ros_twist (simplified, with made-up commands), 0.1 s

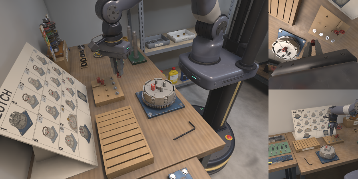R 552 91 1010, 1 0 -100, 71 -70 1, 15. Base. Camera 635 631 1344, -20 -75 -63, -95 31 -8

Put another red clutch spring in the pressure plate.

twist: {linear: {x: -0.169, y: 0.149, z: 0.021}, angular: {x: 0.00, y: 0.00, z: 0.00}}
gripper: {position: 0.000}
cmd_vel: {linear: {x: 0.000, y: 0.000}, angular: {z: 0.00}}
